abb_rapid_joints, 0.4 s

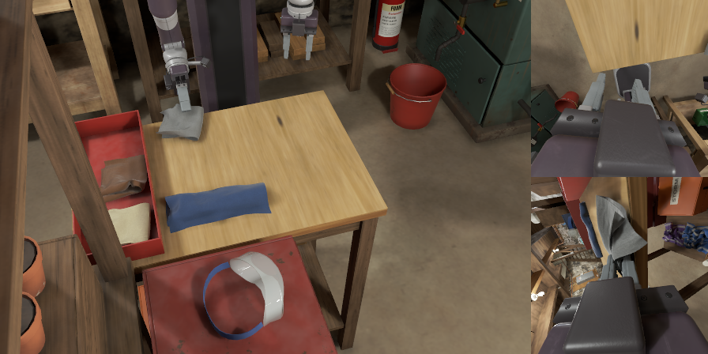R joints 7 61 70 74 -7 -89 87, 413 -209 828, 90 0 -43, -43 0 -90, 15. L joints -9 35 17 106 9 19 -19, 440 118 979, 5 -6 -100, -33 -94 4, 50. Torso joints 816. Base. Camera 1674 -250 1874, -66 14 -74, 24 97 -3
T_ROB_R: MoveAbsJ [7.5,61.0,70.4,73.7,-6.6,-89.4,86.5], vmax, fine, tool0;
T_ROB_R: g_MoveTo 14.6;
T_ROB_L: MoveAbsJ [-8.9,35.1,17.0,105.8,8.6,19.0,-18.7], vmax, fine, tool0;
T_ROB_L: g_MoveTo 49.6;
Set_torso [816.3];
Set_base [0.0,0.0,0.0];

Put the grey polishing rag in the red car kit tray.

T_ROB_R: MoveAbsJ [7.5,62.5,70.3,72.6,-6.7,-89.6,86.5], vmax, fine, tool0;
T_ROB_R: g_MoveTo 7.5;
Set_base [0.0,-0.2,0.0];
